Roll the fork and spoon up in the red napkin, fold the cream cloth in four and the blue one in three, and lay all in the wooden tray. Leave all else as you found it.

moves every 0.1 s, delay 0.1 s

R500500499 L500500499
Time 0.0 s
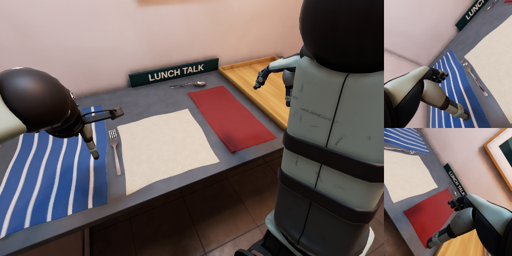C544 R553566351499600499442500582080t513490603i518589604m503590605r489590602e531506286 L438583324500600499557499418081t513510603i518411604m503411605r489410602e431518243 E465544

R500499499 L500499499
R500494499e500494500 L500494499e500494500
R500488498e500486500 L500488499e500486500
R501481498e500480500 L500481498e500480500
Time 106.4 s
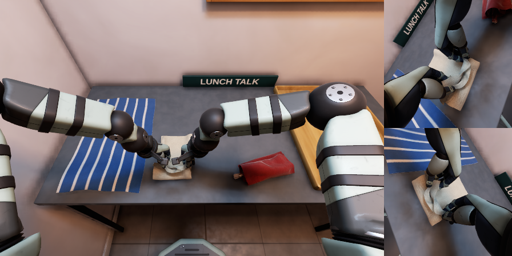C553 R498645323500593462462535586000t512545603i519555605m503546604r489547602e566561309 L475645322500593462463465414000t514459603i518446605m504448605r490451602e419543298 E500553

R501502545494500500500t502510496 L501502546494500500500t500490496
R501503545494500500500 L501503546494500500500i499506499
R501507542492500500500 L501507543492500501500m500504499
R501511537490500500500 L500511538490500501500
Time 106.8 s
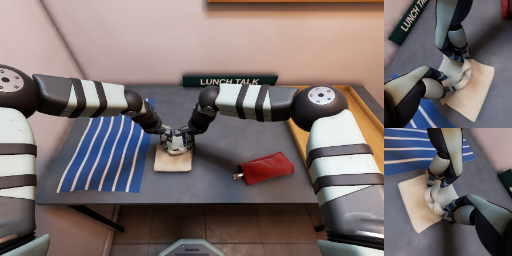C553 R498646341500588453462544582000t512545603i519555606m503546604r489546602e560563310 L476646342500588453463457418000t514459603i518446605m504448605r490451602e427548303 E500553

R501514529489500500500 L500514529489500500500r500501500
R501516522488501500500 L499516522489500500500
R502518517488502500500 L499516516489500500500
R500514514491501501500 L500514513490500500500
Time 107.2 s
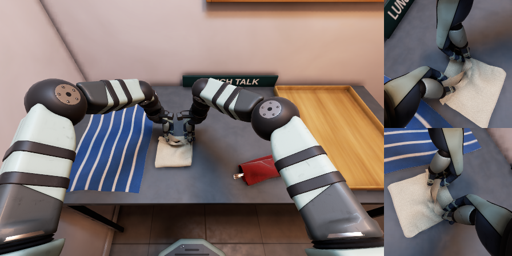C553 R498652352500578438463558573000t512545603i519555606m503546604r489546602e543571310 L475651353500579439463443426000t513459603i517446605m504448606r490452602e439559309 E500553

R497510516494502503500t502509496 L500513511491500500500
R498506510494500501500e488541490 L501510509493500500500
R501503501495498499500e497525494
L501502501499500501500
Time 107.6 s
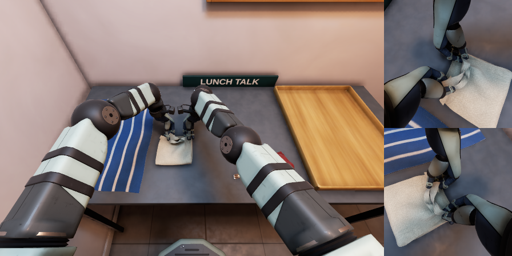C553 R498656357499571430463565566000t512544603i519555606m503546604r489546602e528588305 L476656357500571430463435434000t513459603i517446605m504448606r490452602e451573311 E500553

hold
L500501498500500500500
R502500499500500500500 L500500499
hold
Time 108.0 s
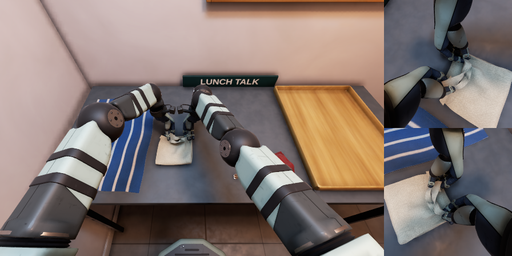C553 R498656357499571429462565566000t512544603i519555606m503546604r489546602e528590305 L476656357500571429463434434000t513459603i517446605m504448606r490452602e452575311 E500553

R501500498 L500499499
hold
hold
hold
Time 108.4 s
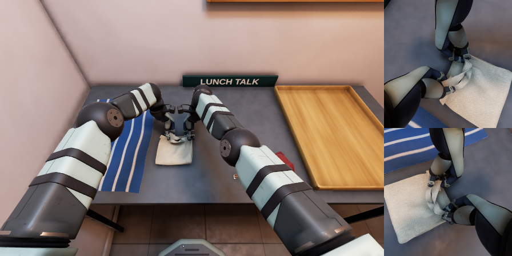C553 R498656357500571429462565566000t512544603i519555606m503546604r489546602e528590305 L476655357500571430463435434000t513459603i517446605m504448606r490452602e452575311 E500553

R500500499i499492498m500499500 L500500499t501491496i500506498
R500499499t501500500i499496499m500503501r500504500e502496502 L500499499t500499499i500503499m500500499r500496500
R501499499t500484502i499502499m500510501r500510500e502494502 L500498499t499514501i500497500m500495500r500491500
R501498499t501478501i499505500m500514501r500511500e504494503 L500498500t499522501i500494500m500492500r500489500
Rt500476500i500507500r500510500e503494502 Lt499521501i500493500m500492500r500490500
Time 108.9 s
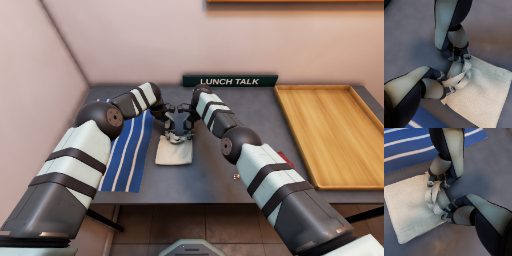C553 R498655357500571429462565566000t512541604i518555605m503550605r489550602e529588305 L476655357500571430463435434003t513462604i517446605m504447605r490448602e452574311 E500553

R501498500t500485499i500504500r500507500 L500499500t500513500
R501497504503500500500t500492500r500504500e504491503 L500497503503500500500
R501496507507500500500 L500495508507500500500
R501494510510500500500t500499500 L500493511510500500500
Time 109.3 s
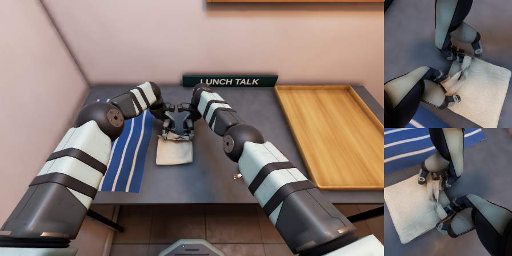C553 R498654358500572430462564566029t513519604i518560605m503561605r489561602e530586306 L476654358500572430463435433030t513482604i517439605m504439605r490439602e452574311 E500553

R501493511512500500500 L500493511512500500500
R501490509514501500500 L500490508514500500500
R501487503517501500500 L500486504517500500500
R501483498519500499500 L500483499519499500500
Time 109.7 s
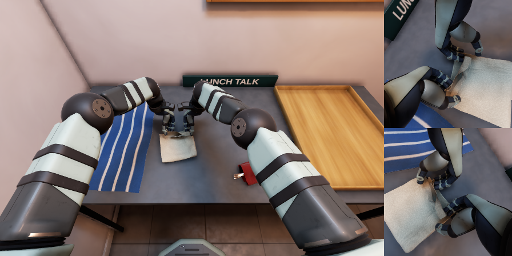C553 R498651363499582443462553576030t513518604i518560605m503561605r489561602e534574308 L476651363500582443463447424030t513482604i517439605m504439605r490438602e447567310 E500553

R501483495519500499500 L499483495519499500500
R501485489518501500500 L493484489518497501500
R501488482516503500500 L486487482515493501500
R501492472511505499500 L477492472510489502500
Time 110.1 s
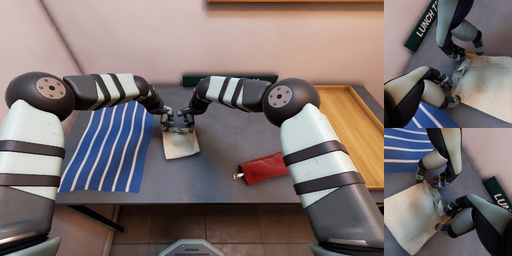C553 R498645362500594467463531588030t513518604i518560605m503561605r489561602e546557309 L474644363500594467465469412030t513482604i517439605m504439605r490438602e434553307 E500553

R502497463506506498500 L469496463506485503500e465484483
R503500460503507498500 L464499459504482504500
R503500459503508499500e507488496 L463500458503482504500
R503500459503508499500e503490496 L464500458503482504500
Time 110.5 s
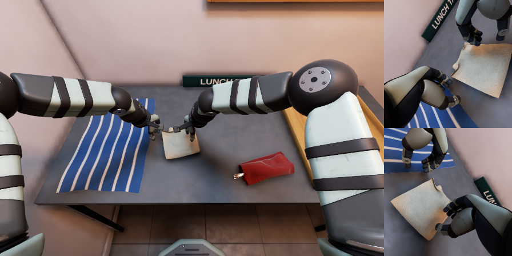C553 R499642350499598478471521594030t513518604i518560605m503561605r489561602e552548307 L463642350501598478484479404030t513482604i517439605m504439605r490438602e420545300 E500553

R503500459503507498500 L464500458502482504500
R503500459502507498500 L464500458502482504500
R503500460502508498500 L464499459503482503500
R503500462503507498500 L466500461503483503500
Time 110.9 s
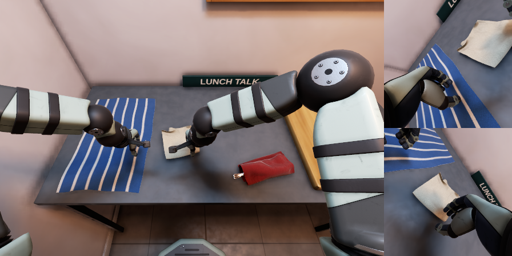C553 R500642333499599483482517597030t513518604i518560605m503561605r489561602e552543305 L447642333501598483511483402030t513482604i517439605m504439605r490438602e410541292 E500553

R502500467503506499500 L471500467502486503500
R502501480 L483500480501491502500
R501501492500502500500 L494500492
R501501499
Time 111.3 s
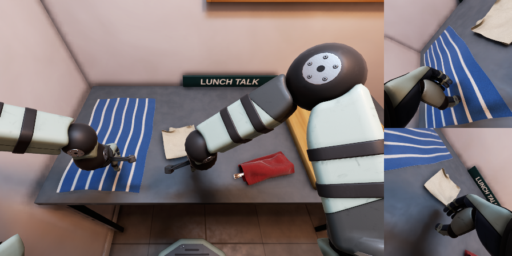C553 R501642321500599487491513599030t513518604i518560605m503561605r489561602e546540303 L436641321501599487531487406030t513482604i517439605m504439605r490438602e406538287 E500553

L501501500
hold
hold
L501501499
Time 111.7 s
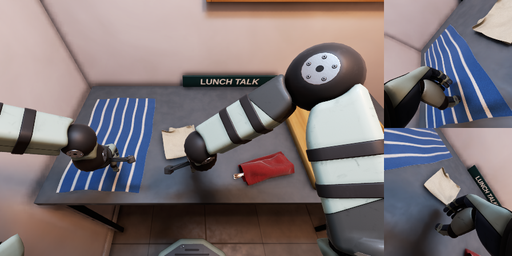C553 R501642321500599486491514599030t513518604i518560605m503561605r489561602e546540303 L436641320500599486531487406030t513482604i517439605m504439605r490438602e406538287 E500553

L503502498499501500500
L505504497e513493505
L507507496499502500500e525486509
L507507496498502500500e532483509
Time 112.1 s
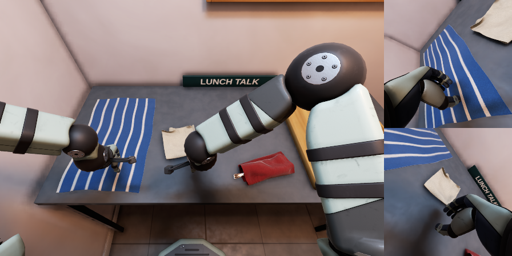C553 R501642321500599486491514599030t513518604i518560605m503561605r489561602e546540303 L437642320500599485531486406030t513482604i517439605m504439605r490438602e408537288 E500553

L505507495498501499500e537481508
L502505496e542480507
L498502498e546481505
L496498501e545483501
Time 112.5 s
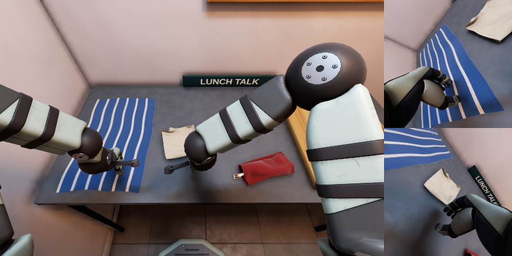C553 R501642321500599486491514599030t513518604i518560605m503561605r489561602e546540303 L438645318501599483529484406030t513482604i517439605m504439605r490438602e423530292 E500553

L494495502501499501500e543486499
L495492503502498501500e537489497
L495493503502499501500e529493497
L497495503502499500500e519496497
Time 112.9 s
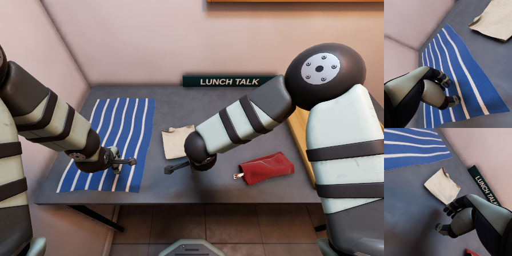C553 R501642321500599486491514599030t513518604i518560605m503561605r489561602e545540303 L436643319500599484531485406030t513482604i517439605m504439605r490438602e440524292 E500553

Le510498499
L500499500
hold
L500501499
